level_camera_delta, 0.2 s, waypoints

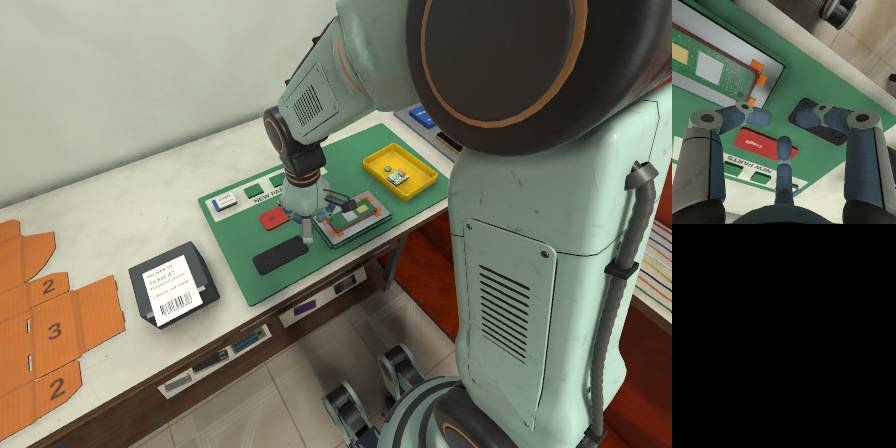R -55 526 379, 1 100 1, -84 1 -54, 32, tips 0 -24 133, 20 12 133, -20 12 133. Base. Camera 1384, 0 81 59, 100 0 0

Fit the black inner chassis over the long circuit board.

R458500473499500501501t500500500i500500500m500501500 B500500500
